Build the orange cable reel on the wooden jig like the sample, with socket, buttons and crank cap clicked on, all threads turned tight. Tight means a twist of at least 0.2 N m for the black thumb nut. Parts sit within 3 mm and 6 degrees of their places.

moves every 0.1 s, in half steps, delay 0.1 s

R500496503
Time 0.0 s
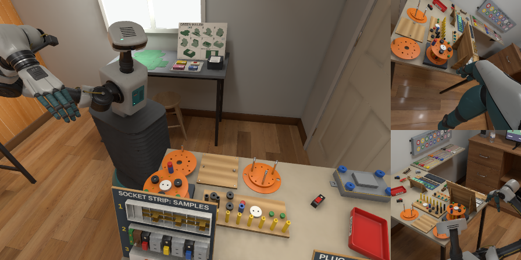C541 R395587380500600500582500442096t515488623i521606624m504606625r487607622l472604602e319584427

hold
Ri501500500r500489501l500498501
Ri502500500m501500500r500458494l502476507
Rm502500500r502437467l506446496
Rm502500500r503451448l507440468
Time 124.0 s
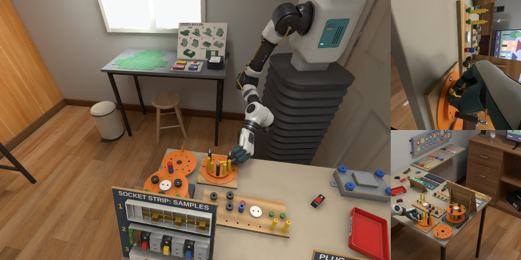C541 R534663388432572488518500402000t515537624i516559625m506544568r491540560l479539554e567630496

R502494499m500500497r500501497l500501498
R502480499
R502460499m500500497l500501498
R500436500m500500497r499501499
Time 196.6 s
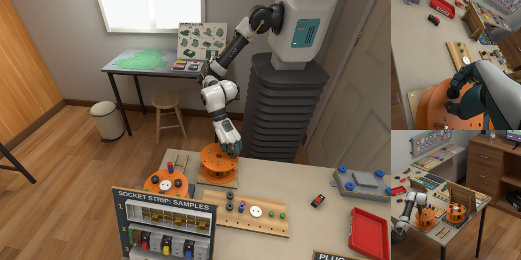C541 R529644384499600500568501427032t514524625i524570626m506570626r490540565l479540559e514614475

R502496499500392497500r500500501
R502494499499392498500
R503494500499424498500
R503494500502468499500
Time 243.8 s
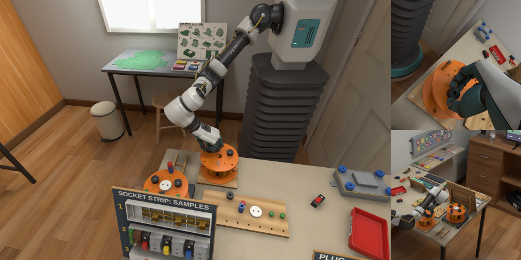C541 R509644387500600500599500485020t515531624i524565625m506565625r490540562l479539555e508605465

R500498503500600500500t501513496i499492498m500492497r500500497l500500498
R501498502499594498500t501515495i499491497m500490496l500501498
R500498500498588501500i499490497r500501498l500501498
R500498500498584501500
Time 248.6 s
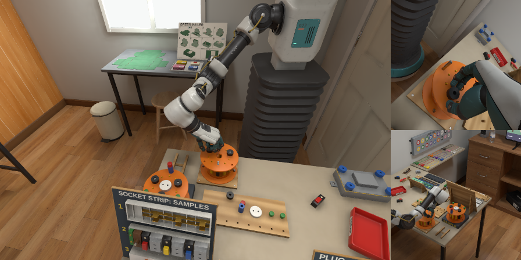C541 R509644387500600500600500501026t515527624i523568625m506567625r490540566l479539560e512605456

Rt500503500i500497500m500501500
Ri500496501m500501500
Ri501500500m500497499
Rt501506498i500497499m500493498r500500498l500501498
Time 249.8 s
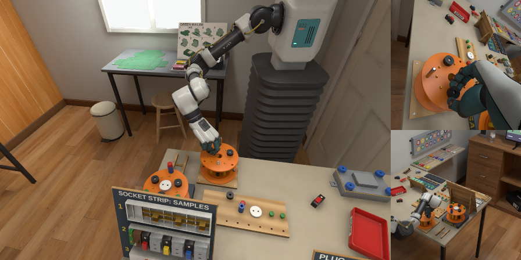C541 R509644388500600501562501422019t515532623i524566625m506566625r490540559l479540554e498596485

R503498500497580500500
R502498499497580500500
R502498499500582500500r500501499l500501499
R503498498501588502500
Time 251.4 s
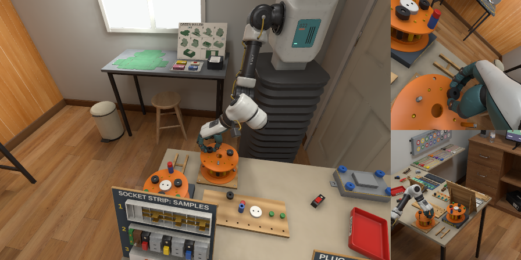C541 R509644387500600500402500518019t514530624i523564624m507564625r490543556l478542551e553627454

R500496500500494500500t501508498i500497499m500496499
R500496500500484500500t500499500i500499500m500499500
R500496503500448500500t500498500i500502500m500502500
R500496503500410500500t500497500i500504500m500504500
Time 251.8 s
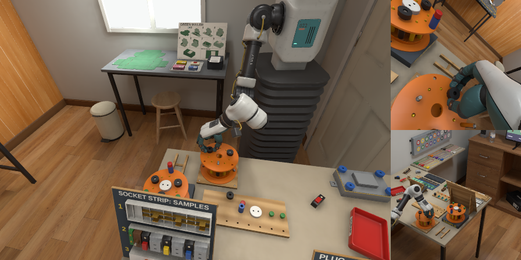C541 R509644387501600500400501509021t514528624i524565624m506565625r490543556l478542551e552629458

R501496504498392501500
R501496504497388500500i500501500
R501496502499388498500i500499500
R503496500500392500500
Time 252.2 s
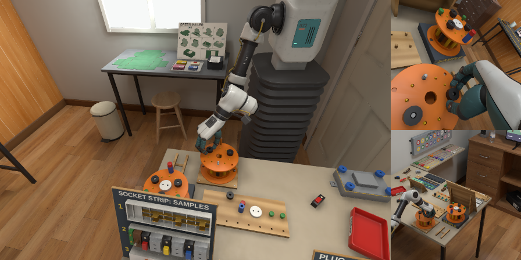C541 R509644387500600500423500437028t515526624i524568624m507569625r490543556l478542551e533627478

R504496502499394498500
R506496501499396498500t500499500m500501500r500500501l500500501
R504494499499406498500i500501500r500498502l501498502
R503496500499414498500r500498502
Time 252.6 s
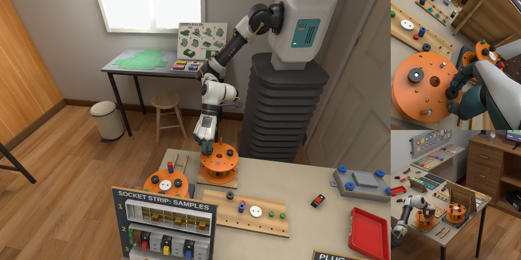C541 R509644388499600501488501401028t515526624i524568625m507569625r490543556l478542551e505606491

R503496500500418497500r500499502l500500501
R502496499500422497500l500500501
R499496498499422498500
R499496498499422498500
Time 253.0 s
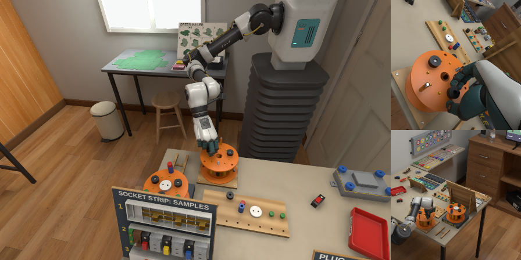C541 R509644388499600501546501411029t515525624i524568625m507570625r490541558l478540553e498596487

R502496499500416497500
R503496500502406499500
R503496500500398500500
R503496498500394500500
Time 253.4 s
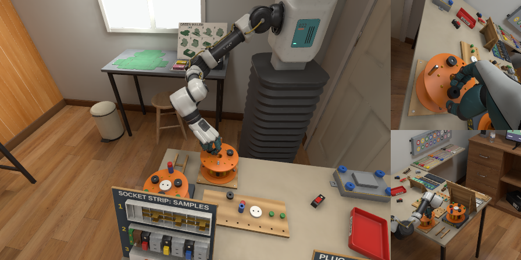C541 R509644388500600501590501456029t515525624i524569625m507570625r490541559l478540553e505604469

R504496499500420500500
R503496500500464500500r500500501l500500501
R501496504t500499501i500501501r500500503l500500502
Rr500500504
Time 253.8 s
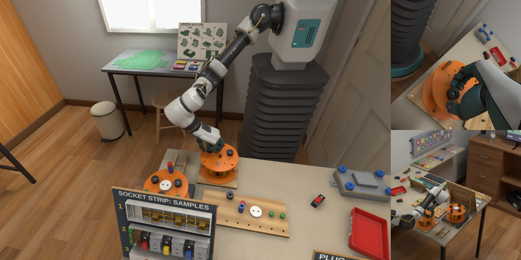C541 R509644387500600500600500500029t515525624i524568624m507570625r490541559l478540554e512605457

Rt501501500i500500501m500498500r500499506l501499505
R501498502t501506500i500495500m500495500
R501498502
Ri500495500m500498500
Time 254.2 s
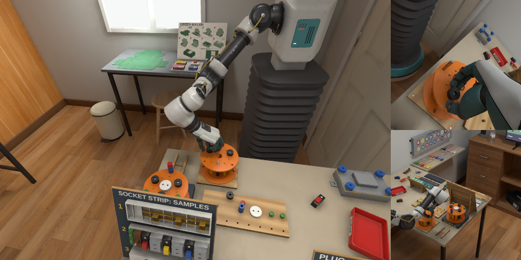C541 R509644387500600500600500500024t515528624i524566626m507567625r490540566l479539559e512606457

Rt500502499i500499499
Rt500508497i499496498m500495498r500501498l500500499
Rt501513496i499494498m499493497r500500497l501500497
R501496502501532502500t501510498r500500497
R501496502501574502500t501509498r500500497l501501497
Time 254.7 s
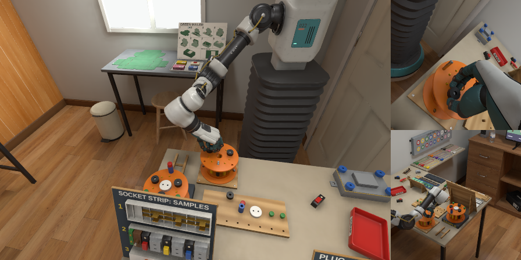C541 R509644387500600500600500497020t515531624i524565625m506566625r490540564l479539557e510605460

R500496503498596501500t501510497i499493498r500500497
R500498503498600501500t501512496i499492498m500493498r500500497l500500498
R500498500498594501500t501514495i498491497m500491497r500500497l500500498
R502498499498588501500t501513496m500490497l500500498
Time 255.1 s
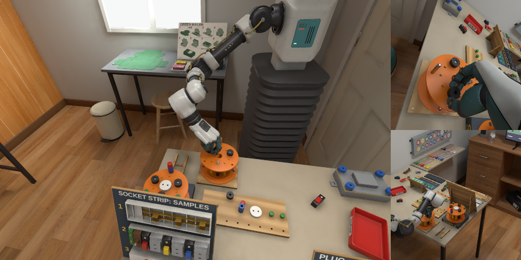C541 R509644388499600501577501436019t515532623i524565625m506567625r490540560l479540554e500599481

R502498499498584501500i498490497r500501497l500501498
R500498497497582500500m500491497
R500498497497582500500l500501499
R502498499500582500500
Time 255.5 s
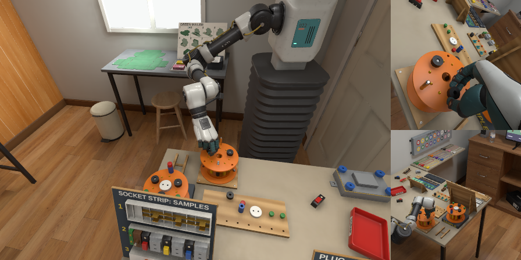C541 R509644388500600501526500403019t516531624i524564625m506565625r490541557l479541552e500599491

R500498497501586502500t500515495i498491498r499501499l500501499
R500498497501594502500
R500498497500602503500t500514496i499492498m500494498r500502499
R499498498500606503500t500516495m500493497
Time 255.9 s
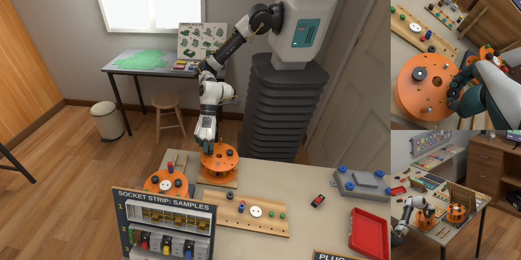C541 R509644387501600500462501408019t516530624i524564625m506565625r490542556l478542551e521621485

R499498498501608502500
R500500497503610500500
R500500497504612502500
R500498500502612503500
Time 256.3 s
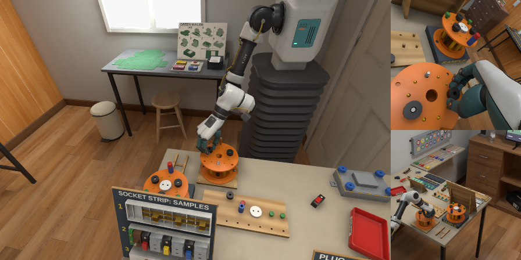C541 R509644387502600499407501463019t515530624i524563625m507564624r490543556l478542551e547630465

R500498500502596503500
R500498500501552502500
Rt502515495i498495498m500495498
Rt504517495i498494498m499493498
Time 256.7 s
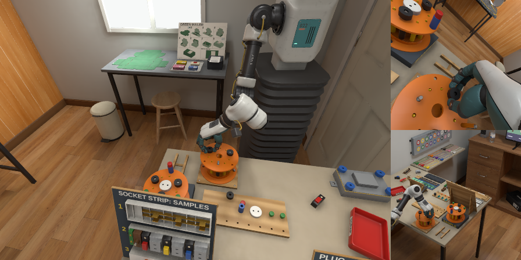C541 R509644387500600499402500517019t513530624i524562625m507565624r490543556l478542551e553627454

hold
Rt502510497i499496499m500496499
R501496502500494500500t499502500i500499500m501500500
R501496502500476500500t499498500i500501500m501502500
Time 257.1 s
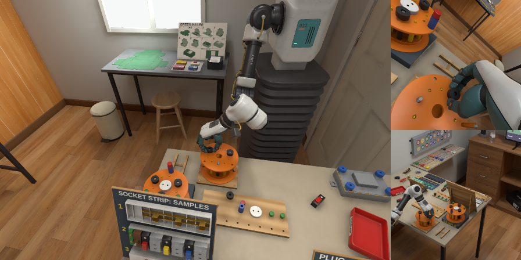C541 R509644387500600500401500517020t515529624i523563625m506565625r490543556l478542551e553627454

R501496502500436500500t499496500i500503500m500504500
R501496502500402500500i500504500m500504500
R501496504500390500500m500502500
R501496504500388500500
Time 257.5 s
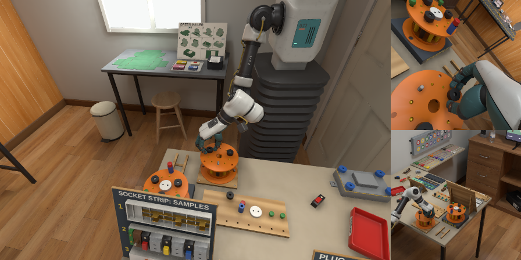C541 R509644387500600500406501466028t514525624i524567625m507569625r490543556l478542551e544630469

R501496502497388500500t500499500i500501500r500499501l500500501
R503496500499388498500
R506494501499392498500i500501500r500499502l501498502
R506494501499398498500t501499500i500501500l501498503
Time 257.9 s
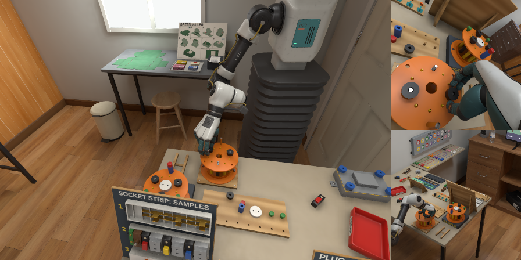C541 R509644387499600501459501409029t514524624i524568625m507569625r490542557l478542552e515616488

R506496501499406498500i500502500m500501500r500499506l500499502
R503496500500414497500r500500504l500499505
R502496499500418497500r500499503
R500494497499418498500r500500502l501499504
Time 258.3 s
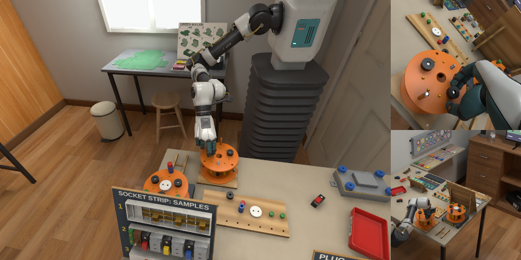C541 R509644388499600501525502403032t515524624i524570625m507570625r490541562l478539556e499597489

R500496497499418498500
R502496499499416498500r500500502
R502496499500410497500r500500502
R502496499500402500500
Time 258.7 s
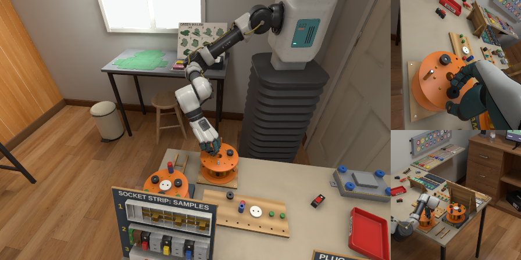C541 R509644388499600500576501435032t515524624i524570625m507570625r490541564l479539559e502601477

R503496498500394500500r500499501
R504496499500406500500
R506496501502446499500
R502496503
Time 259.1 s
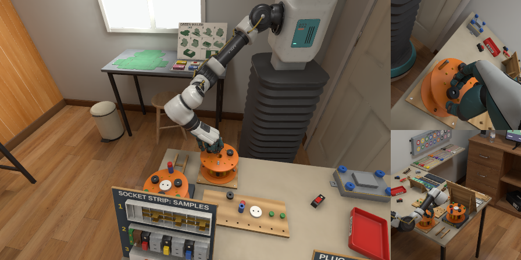C541 R509644387500600499600500498032t515524624i524570625m507570625r491540566l479539559e512606457

hold
hold
hold
Rt500502500i500497500m500497500
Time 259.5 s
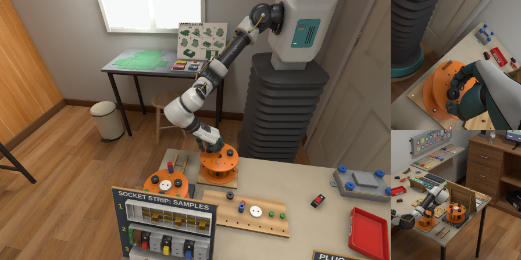C541 R509644387500600500600500500032t515524624i524570625m507570625r491540566l479539559e512606456

Rt500504500i500496500m500496500
Ri500496500m500496500
Rt500503500i500496500m500495500
R501498504t500503500i500496500m499500500
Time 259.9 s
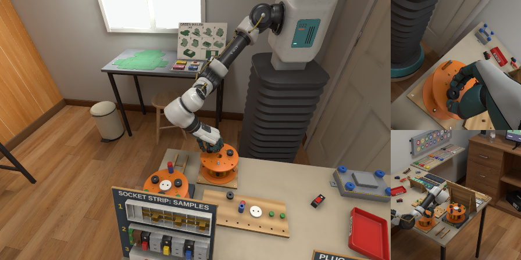C541 R509644387500600500600500500024t515528624i524566625m507566625r491540566l479539559e512606456

Rt500503500i500501500m500501500
Rt501500500i500499500m500498499
Rt501506498i499495499m500493498r499501499l500501499
R501496502t502514496i499491498m500490497r500500497l500500498
Rt502516495i499491497m499490496r500500497l501500497
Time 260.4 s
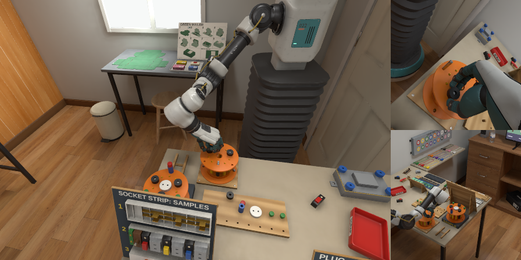C541 R509644387500600500600500500021t515530624i524565625m506566625r490540565l479539558e512606456

R501496502498502501500t501516495i499491497r500500497l501500497
R500496503500536503500m500490496r500500497
R500496503501578502500m500491497r500500497l500500498
R500496503500598500500r500500497l500500498
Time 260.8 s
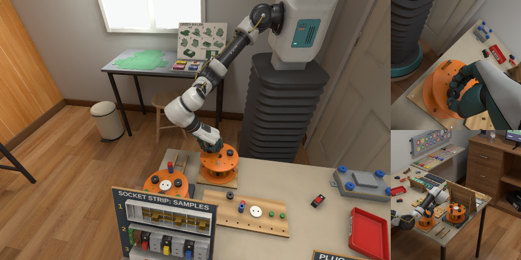C541 R509644387499600501598501482019t515531623i524564625m506565625r490540561l479539555e507605465

R500498503498598501500
R500498503498594501500t502514496m500490497r500501498l500501498
R500498500498590501500
R500498500500584500500
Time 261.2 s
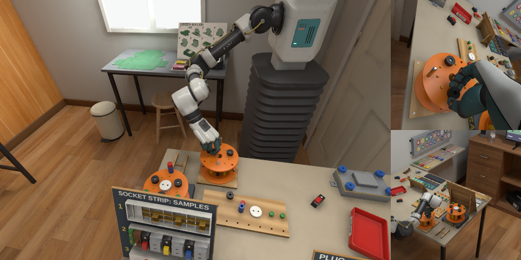C541 R509644388500600501564501423019t515532623i525565625m506566625r491541558l479540553e498597485

R500498500498580501500i498490497r499501498l500501499
R502498499498580501500
R502498499498582501500
R502498499500588500500t501515495r500502499l500501499
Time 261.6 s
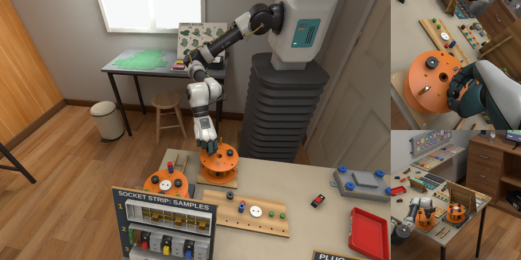C541 R509644388500600500510500401019t516531624i525564625m506565625r490541556l478541551e503603492

R502498499501596502500
R499498498501602502500
R499498498501606502500
R499498498502608503500
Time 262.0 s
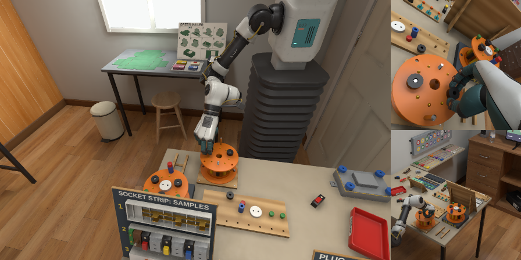C541 R509644387502600500442501418019t516530624i524564625m506564625r490543556l478542551e530626481

R500498500502610503500t501517495i498493498m500493497
R500498500502612503500
R500498500502612503500
R500498500501590502500
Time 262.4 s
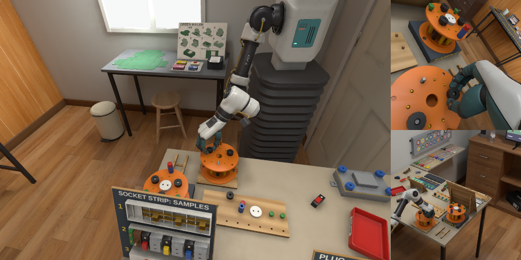C541 R509644387501600500401501486019t515530624i524563625m507564625r490543556l478542551e551629459

R500498500501546502500
R498498501501514502500
hold
hold
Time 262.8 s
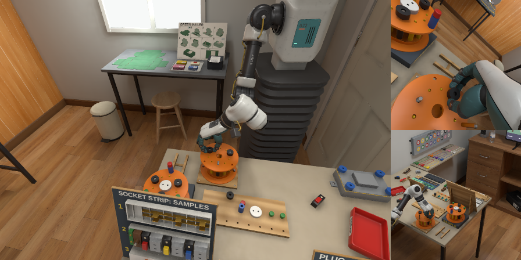C541 R509644387500600500402500518019t514530624i524563625m507564625r490543556l478542551e553627454

R500496503500496500500t502510497i499496499m500495498
R500496503500484500500t500501500i500499500m500499500
R500496503500448500500t500498500i500502500m500502500
R501496502500410500500t500497500i500504500m500504500
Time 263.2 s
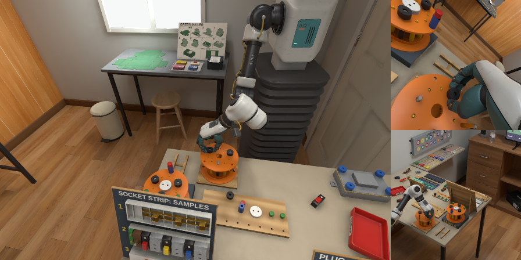C541 R509644387501600500400501509021t514528624i524563625m507564625r490543556l478542551e551629458

R502496503497392500500t499497500i500505500m500505500
R501496504497390500500i500503500
R500496503498390501500
R503496500500390500500t500499500i500501500r500498502l500499502
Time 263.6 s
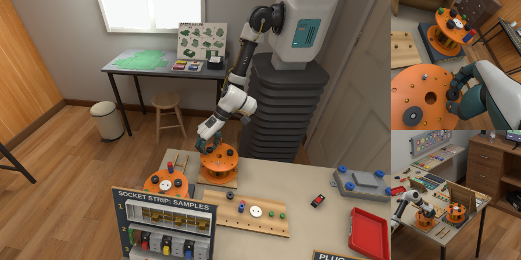C541 R509644387500600500422500437030t514524624i524568625m507570625r490543556l478542551e534628478

R506494501499392498500t501499500r500499504l500499503
R506494501499396498500i500502500r500497504l501498506
R506496501499402498500r500499506l501499503
R504496499499412496500r500500504
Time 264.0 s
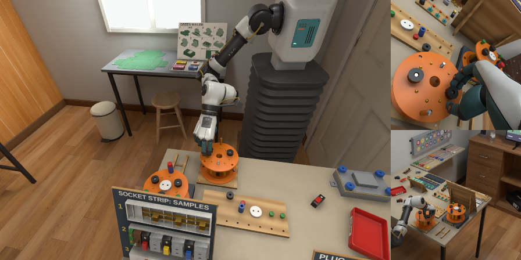C541 R509644388499600501488501401031t514524624i524570625m507570625r490540560l478540555e505606491

R502496499500416497500r500500504l500500502
R500496497499418498500
R500496497499420498500r500500502
R502494499499420498500l500500502
